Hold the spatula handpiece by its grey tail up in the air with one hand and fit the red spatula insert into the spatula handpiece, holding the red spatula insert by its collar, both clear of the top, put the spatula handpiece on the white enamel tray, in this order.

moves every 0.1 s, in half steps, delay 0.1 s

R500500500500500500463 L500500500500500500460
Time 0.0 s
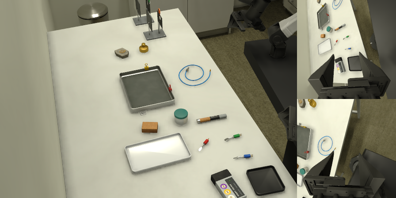C540 R579727638458588521588533535075 L593718479458575551589545508075

R495500498498502501500 L496502500497500499460
R486498493495506504500 L489506500493502499472
R475498486492514507500 L476512499484506498500
R462496481487522512500 L461520501476508499500
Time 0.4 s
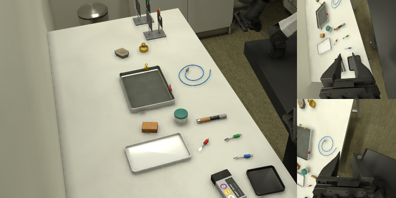C540 R577727637458588520589535530038 L591720479460578549590544504034

R454498478484528513500 L451528501468508500500
R450498473480530515500 L447532502465508499500
R451502466480530515500 L444534499465508499500
R453506459479530513500 L441536498465510499500
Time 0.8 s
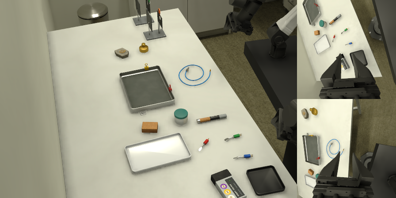C540 R568727632454587518589546507038 L582726479464587533590542489034

R453508454477530514500 L442536500463510500500
R453508454477530514500 L442534502463510500500
R455514449477528514500 L443532504463510500500
R459516441477528512500 L444530501465510499500
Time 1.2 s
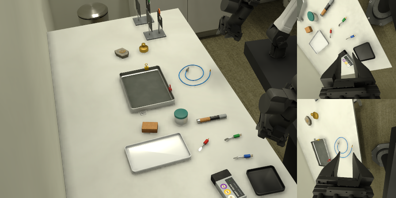C540 R559730622450585514583552482038 L571733480466593513589536472034

R461520432475528512500 L444530501465510499500
R460520428475530512500 L444530501463510500500
R466522423474528511500 L443530504465510499500
R473522418474528511500 L442530502465510499500
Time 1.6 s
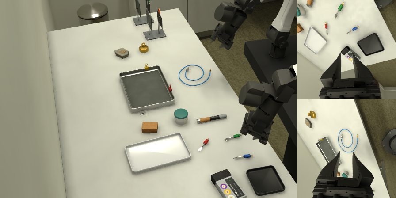C540 R552735608446584510574552457038 L561739480468594492587526458034

R480526413471528510500 L441530503465512499500
R482528414471528510500 L443530504465512499500
R483530412471526510500 L443530504465510499500
R487534406471526508500 L441532505463510500500
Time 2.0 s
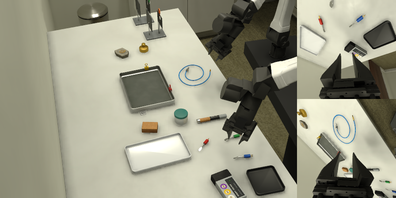C540 R549740591442582504560546434038 L551745480468591473584514447034

R495536403471526508500 L444532506465512499500
R499538399470526506500 L448530506466512497500
R506538398470526506500 L456524503472508496500
R507538402469526504500 L468516502480506499500
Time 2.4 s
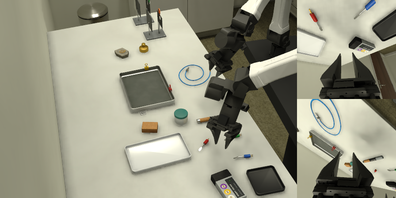C540 R549748572439579498545532417038 L541751481467583456580500440034

R512538404469524504500 L482510499487504499500
R516540403468524502500
R521540403468522502500
R522538407468522502500
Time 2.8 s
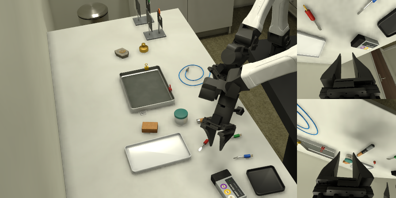C540 R552756553438578491530514406038 L539752481467581452579497439034

R517532421473518502500
R513524443481514501500
R506514467490508502500
hold
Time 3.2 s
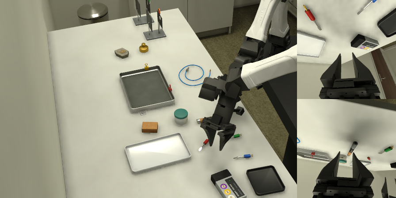C540 R555761542436576487521500402038 L539752481467581452579497439034

hold
hold
R499508492496502502500
R497518488494504502500
R493530483492508501500
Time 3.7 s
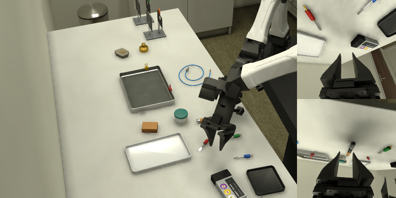C540 R555762541435575486520499402038 L539752481467581452579497439034

R490538480490508502500
R488538486491508504500
R486532493
R491522495
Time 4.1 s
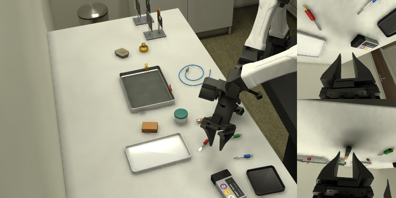C540 R553768538433573485515493401038 L539752481467581452579497439034

R495516498
R496510500
hold
R496506500500500500488
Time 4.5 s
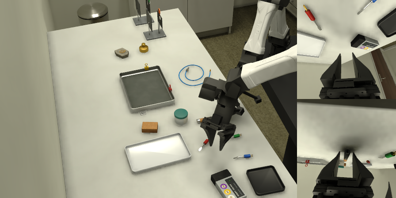C540 R552770537433573484515493401038 L539752481467581452579497439034

hold
hold
hold
R498508501500502500474
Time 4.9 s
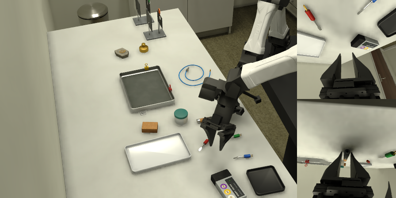C540 R552770537433573484515493401026 L539752481467581452579497439034

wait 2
R495506504502500499500
hold
R499508503
R498498501
R497480497498500501500
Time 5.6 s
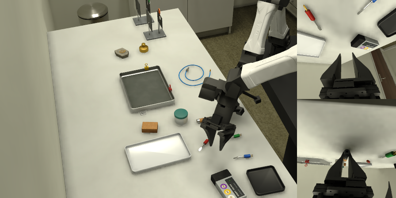C540 R552770537433572484515492401014 L539752481467581452579497439034

R496458500496502500500 L499504507500500500500
R490434506490504497500 L498506516
R490424513482504492500 L495514535
R490432523473504487500 L492522555501500502500
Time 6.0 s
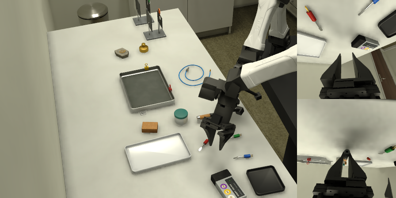C540 R552763539435574483514490402014 L538753483466581452579497439034

R490440534470504484500 L489530574
R491448541468504481500 L489534578
R489448541466504480500 L487534579498500501500
R489448541466504480500 L491532577
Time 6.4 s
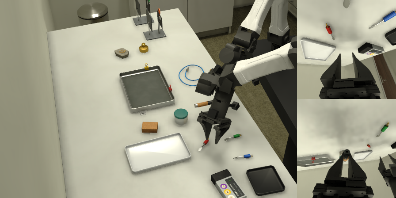C540 R549751545442576469509468406014 L536758497465581453579498439034

R493446540466504481500 L495526567498500501500
R494442537467504483500 L496520549
R493446531472504485500 L499512529
R496462521480504489500 L499508513
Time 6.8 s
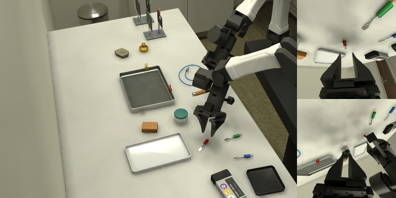C540 R547741553450574454502448415014 L535763509465581453579499439034

R496474512486502493500
hold
hold
hold
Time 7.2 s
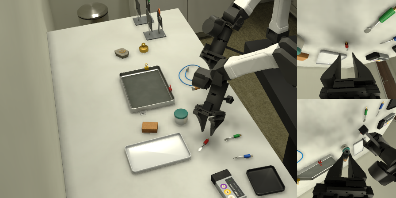C540 R547738556454573450498442418014 L535763510465581453579499439034

L499510492497498499500
L496522484
L494534485497498499500
L492540482496498500500
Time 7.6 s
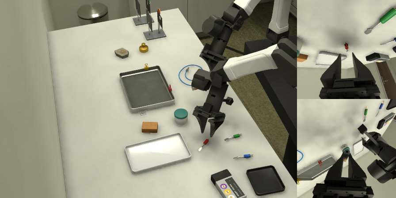C540 R547738556454573450498442418014 L534766508466581452580498440034

L492540482
L496536484
L498526490497498499500
L500520494
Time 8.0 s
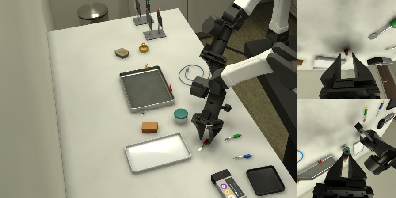C540 R547738556454573450498442418014 L533772506466580450580497441034

hold
L498508496500500500488
hold
hold
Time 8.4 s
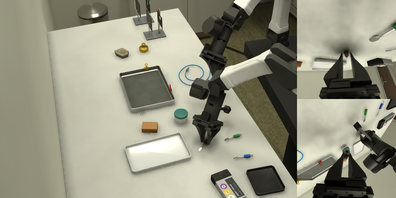C540 R547738556454573450498442418014 L532773506466580451581498441022

hold
L502508495497500499478
hold
hold
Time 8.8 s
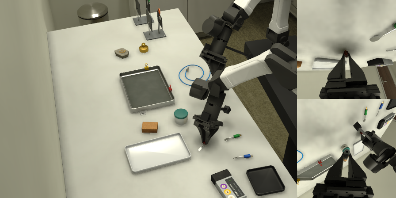C540 R547738556454573450498442418014 L532773506466580450581498441010

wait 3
L500498496499500498500
L497480497500500500500
L496464500503500501500
L493450503510500504500
L490448506518502508500
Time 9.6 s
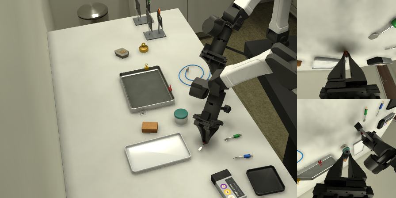C540 R547738556454573450498442418014 L533770505466580451580497441010

L488454507526504511500
L489468505531506513500
L488478503535506512500
L488480503535506512500
